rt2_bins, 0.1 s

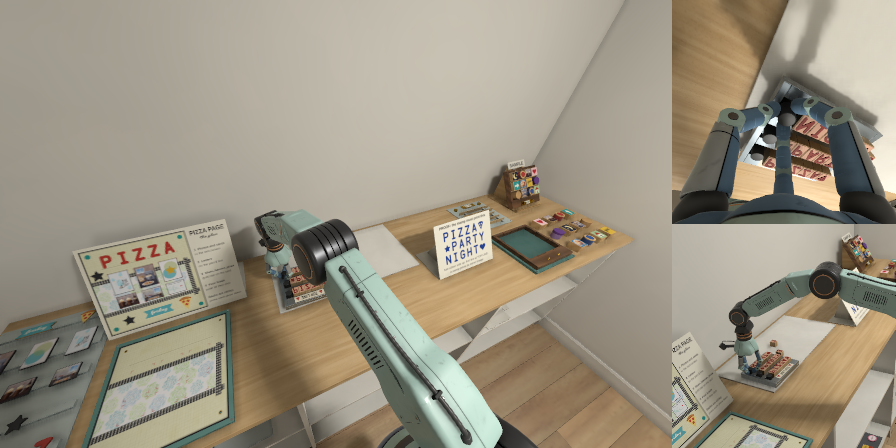R 651 154 45, 2 -3 -100, -3 -100 3, 17, tips 0 -13 146, 16 8 147, -16 8 146. Base. Camera 49 177 737, 73 -30 -62, -38 -93 0

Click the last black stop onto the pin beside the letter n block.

0 128 128 129 128 128 128 252 128 129 128 128 128 128 128 128 128 128 128 128
